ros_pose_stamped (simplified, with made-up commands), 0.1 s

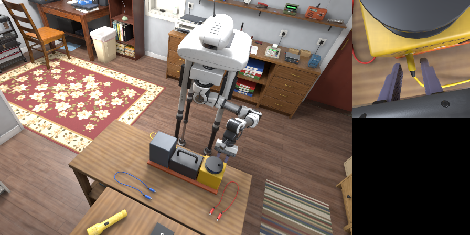R 662 232 931, 42 -3 -91, -7 -100 0, 30. Base. Camera 1344 147 1807, -71 -19 -68, -34 94 9
pose: {position: {x: 0.6623, y: 0.2325, z: 0.9306}, orientation: {x: 0.976, y: -0.034, z: 0.213, w: 0.007}}
gripper: {position: 0.0298}
base: {forward: 0.0000, left: 0.0000, turn_left: 0.000}

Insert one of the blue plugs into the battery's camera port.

pose: {position: {x: 0.6497, y: 0.2145, z: 0.9633}, orientation: {x: 0.977, y: -0.021, z: 0.213, w: 0.004}}
base: {forward: 0.0002, left: 0.0000, turn_left: 0.000}
